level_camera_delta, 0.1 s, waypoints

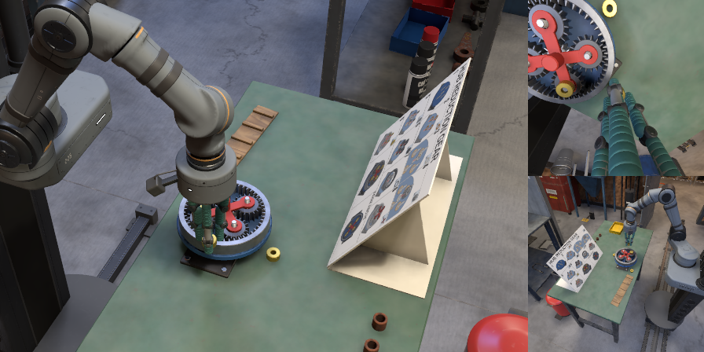R -65 1031 900, 1 100 0, 87 -1 -50, 26. Base. Camera 1135, 2 70 72, 100 -3 0

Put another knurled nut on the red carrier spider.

R515480527500457501494 B500501500
